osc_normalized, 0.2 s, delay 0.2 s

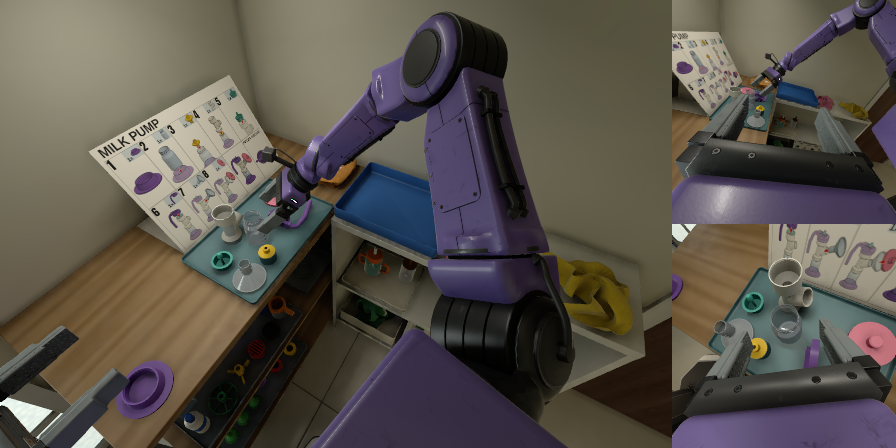R 581 -307 857, 45 55 -70, 77 -64 0, 94. L 391 61 1030, 24 -97 -7, -97 -25 8, 94. Base. Camera 104 -56 1401, 45 -47 -76, -72 -69 0

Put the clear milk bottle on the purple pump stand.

[0.056, 0.060, -0.112, 0.000, 0.000, 0.000, -0.53, 0.000, 0.000, 0.000, 0.000, 0.000, 0.000, -1.00, 0.000, 0.000, 0.000]
